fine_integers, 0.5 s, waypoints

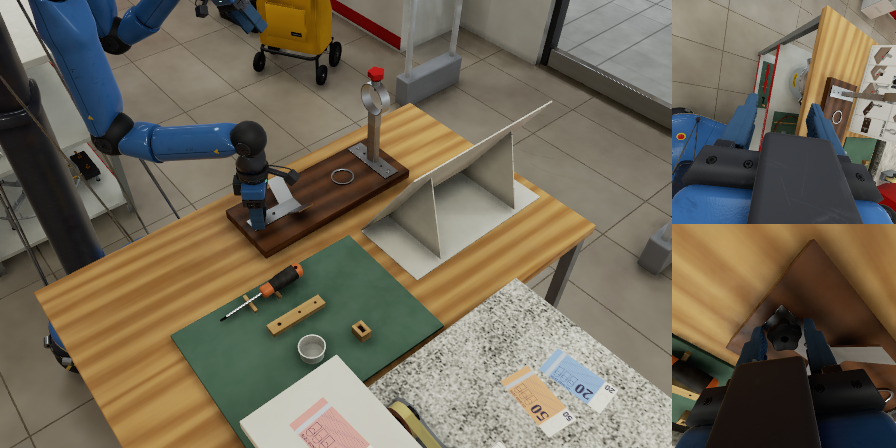R 361 -404 52, 0 0 -100, 33 94 0, 47. L 494 66 262, 54 -20 -82, 32 -85 42, 62. Base. Camera 195 -1420 1073, 23 66 -72, 94 -34 -1
36072,-40354,5168,-5230,-30959,40,4738,49367,6565,26244,26455,6181,7202,6187,0,0,0

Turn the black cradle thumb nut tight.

35992,-40331,5158,1434,-31369,51,4817,49323,6565,26259,26457,6181,7204,6187,-4,1,0
